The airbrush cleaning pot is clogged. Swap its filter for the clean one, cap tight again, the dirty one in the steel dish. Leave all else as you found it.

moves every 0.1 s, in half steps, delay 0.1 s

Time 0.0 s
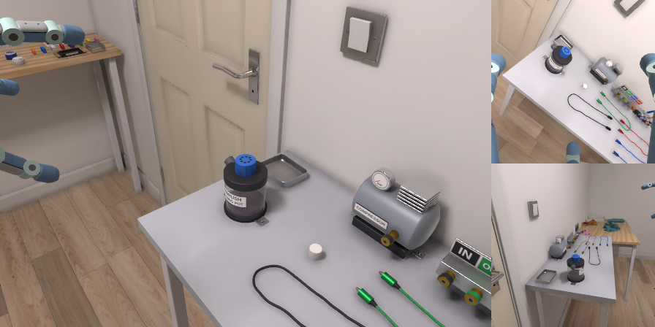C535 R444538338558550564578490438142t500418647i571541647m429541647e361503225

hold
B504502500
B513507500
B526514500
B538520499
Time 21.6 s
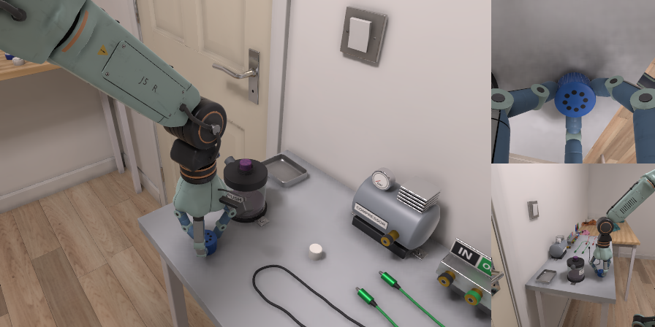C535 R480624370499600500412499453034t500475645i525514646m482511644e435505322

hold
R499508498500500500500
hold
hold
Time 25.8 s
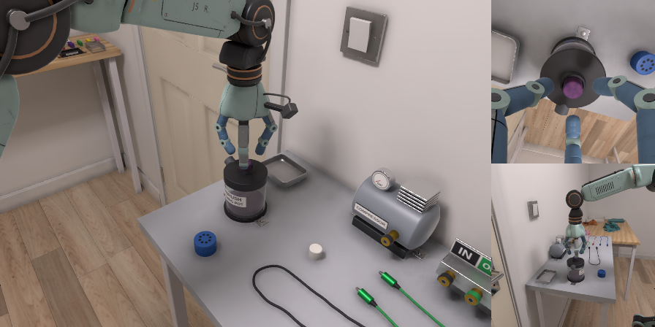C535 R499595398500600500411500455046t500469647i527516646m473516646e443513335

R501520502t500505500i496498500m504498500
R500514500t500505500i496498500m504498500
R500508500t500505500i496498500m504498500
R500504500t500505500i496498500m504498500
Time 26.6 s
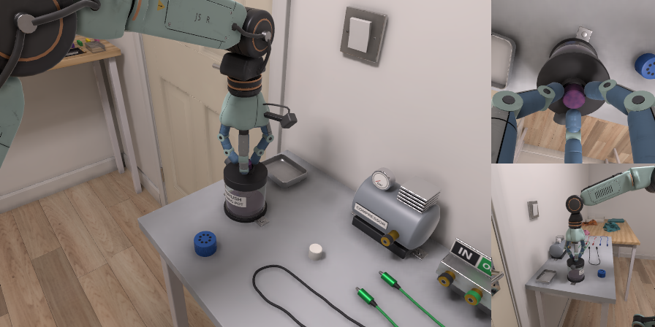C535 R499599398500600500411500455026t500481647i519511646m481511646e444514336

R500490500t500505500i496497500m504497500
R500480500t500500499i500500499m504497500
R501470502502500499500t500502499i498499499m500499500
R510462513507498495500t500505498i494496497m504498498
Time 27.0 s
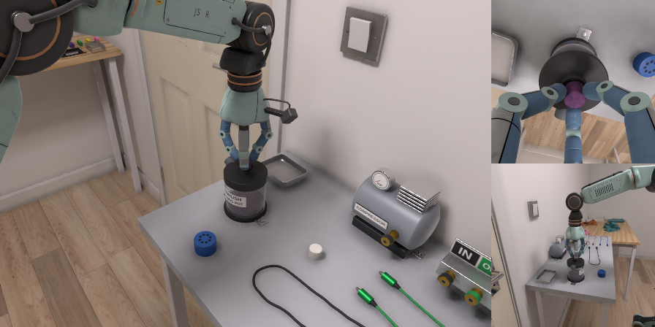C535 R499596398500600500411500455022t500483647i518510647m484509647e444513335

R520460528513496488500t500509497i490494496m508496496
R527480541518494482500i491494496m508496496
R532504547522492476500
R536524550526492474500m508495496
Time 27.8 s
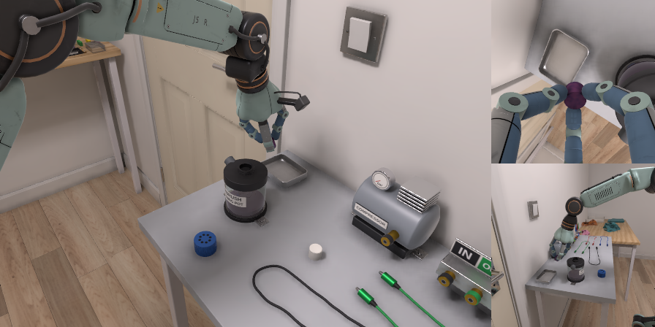C535 R513599418524594526421534449019t500485647i516510647m485509646e444514337

R541576557500488494500m510494495
R529564538
R515550522501496497500
R506528508t500508497i490493496m508495496
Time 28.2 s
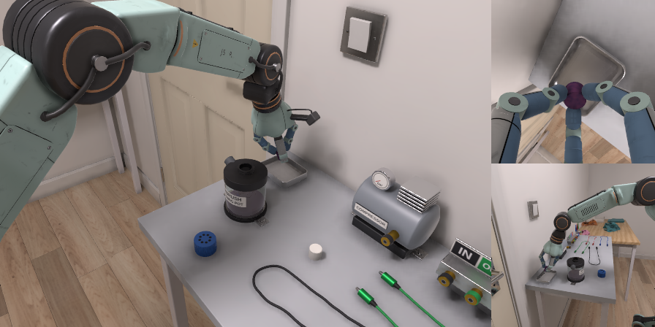C535 R521614428525593527426536444019t500485647i516510647m485509646e452526348

Rt500506497i492494496m507496497
hold
hold
R500512500t500507497i492495496
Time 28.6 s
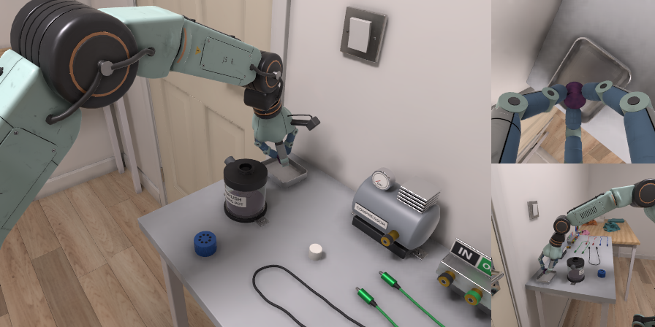C535 R521616429526593528426537444019t500484647i517510647m485509646e453528349

R499522503
R499526503
R498526501
R500520500
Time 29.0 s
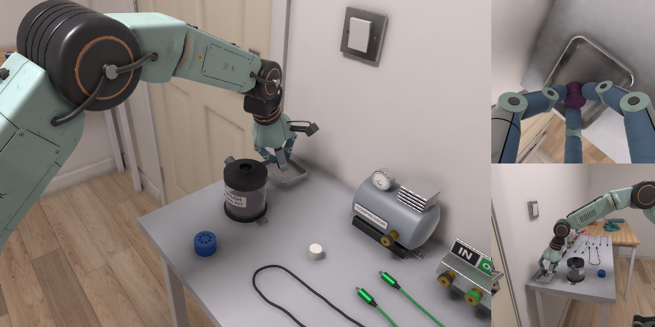C535 R521620429526593528426537444019t500484647i517510647m485509646e454529350

R500514500
hold
hold
R500502500501502502500t500506498i494496497m506497497
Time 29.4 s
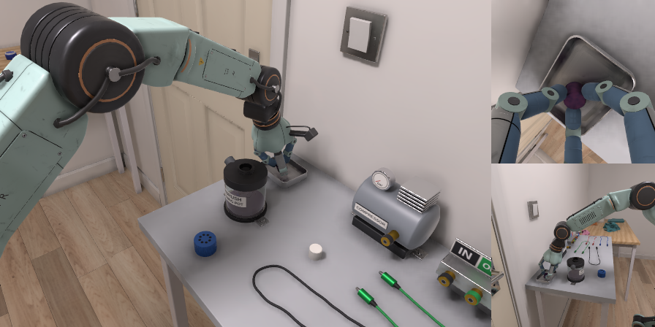C535 R521623429526592528426538444019t500484647i516510647m485509646e454530350

Rt500502499i498499499m502499499
Rt500499500i501501500m499501500
Rt500497500i503502500m497502500
R500498500t500495500i504503500m495503500
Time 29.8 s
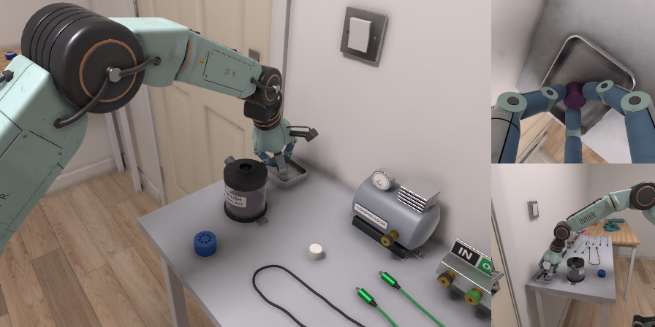C535 R521623429525593528426537444022t500483647i518510647m484509646e454530350

R500492500t500485499i512507500m488507500
R500476500499498498500i508505500m491505500
R500458496500500500500t500491500
R505444474501506502500t500498500
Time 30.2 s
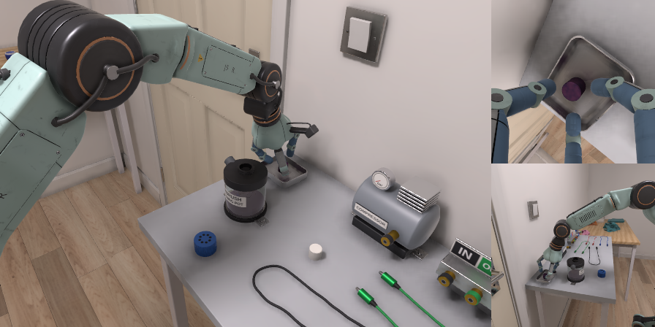C535 R521619429526593528426537444045t500469646i526515647m475515646e454530350

R508438451502512504500
R510446435505520507500
R512456430506530508500
R512466435506534508500
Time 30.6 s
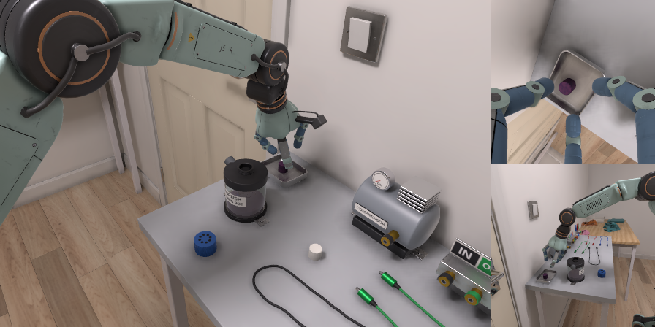C535 R523607418526593528419536454046t500469646i527516647m474515646e451522342

R511474442506536508500
R510478444506536508500
R510480444503536507500
R510482444503534507500
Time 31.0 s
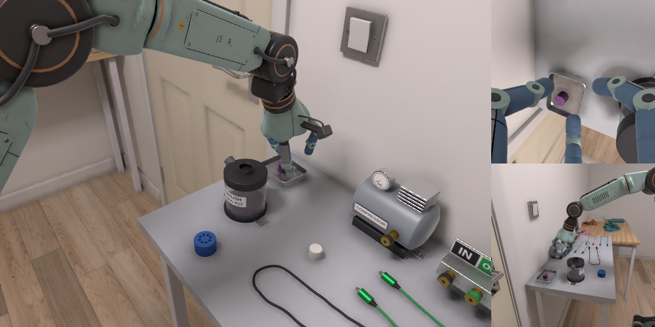C535 R525602407527593525408533477046t500469646i527516647m474515646e448516334

R510484444505534507500
R511486442507536506500
R511492442506536508500
R511494442504534509500
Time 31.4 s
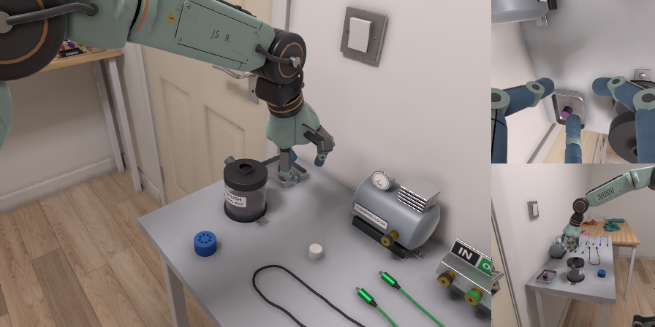C535 R527598392528594521404527507046t500469646i527516647m474515646e446512328

R511498443502534510500
R509502449499532513500
R509508449497532519500
R511516452495532519500
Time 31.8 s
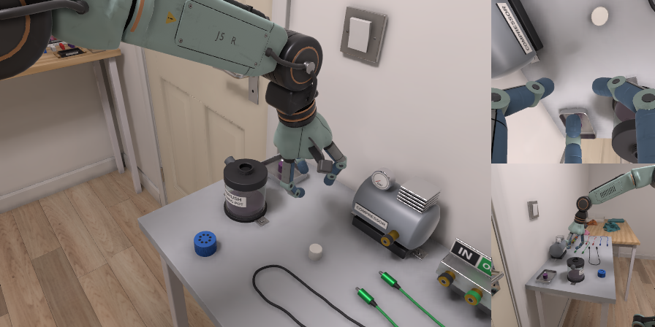C535 R529598380524596516407518531046t500469646i527516647m474515646e446510325

R511520454493532520500
R510530455491530521500
R509540458491528521500
R509556464491524519500
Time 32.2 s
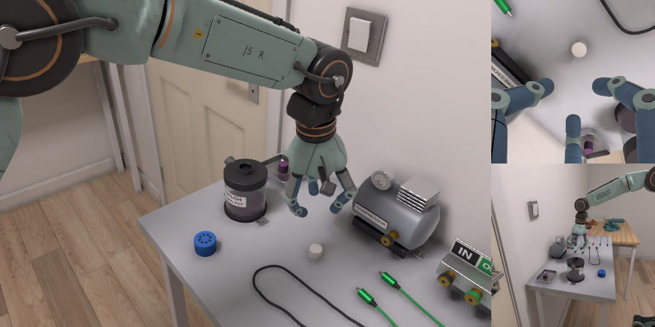C535 R531604370511599507414506551046t500469646i527516647m474515646e451513325

R508566471491520519500
R506558482493512514500
R503542492
R499520498498502501500
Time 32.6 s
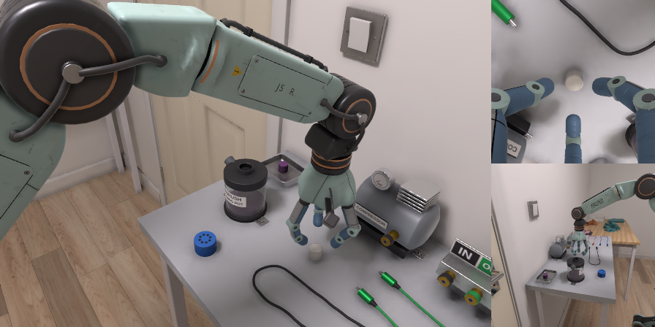C535 R532616364500600500421500561046t500469646i527516647m474515646e460521327

hold
hold
hold
R500512500t500505500i496497500m503498500
R498524501
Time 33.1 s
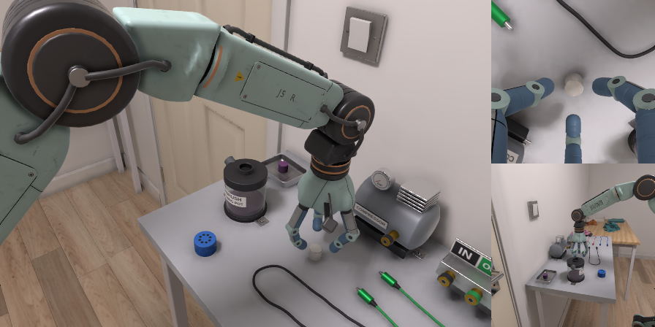C535 R532618364500600500421500562046t500469646i527516647m474515646e461522328

R499526503i496497500
R501522502t500505500i495497500m503498500
R500518500t500505500i495498500m503498500
R499510498i495498500m503498500
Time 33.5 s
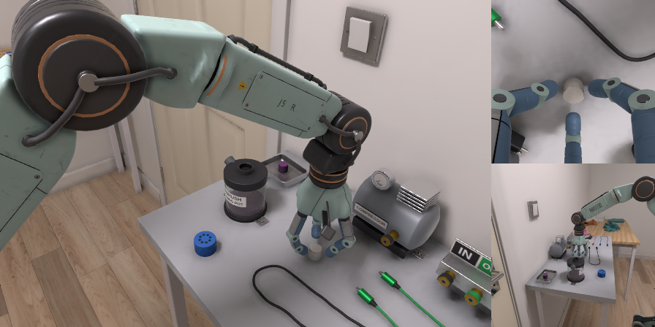C535 R532623365500600500421500562037t500474646i523513647m477514646e462523329

R500504500t500505500i495497500m503498500
Rt500505500i496497500m503498500
Ri495497500m503498500
R500498500t500505500i495497500m504498501
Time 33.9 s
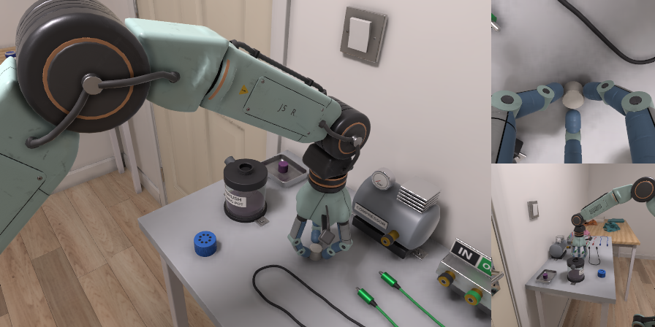C535 R532624365500600500421500562026t500480647i517510647m480511646e463524329

R500494500t500499500i500500499
R498486501502498499500m504498500
R489466509504494494500m505497500
R480448519506490489500m505497500
